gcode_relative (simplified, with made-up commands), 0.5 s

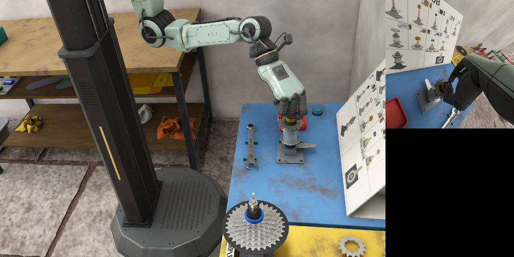R 541 -264 966, 3 -4 -100, 54 -84 5, 4, tips 22 39 128, 25 69 131, 8 55 74, -14 52 66. Base. Camera 491 -1178 1679, -20 76 -62, 98 14 -14

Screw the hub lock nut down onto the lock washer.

G91 G1 X-2.1 Y2.0 Z-0.5 A0.3 B0.1 C-37.9 S0.0
M100 (thumb) 1.1 6.6 -4.3
M100 (index) 1.7 -6.7 -5.4
M100 (ring) 0.0 -0.2 1.3
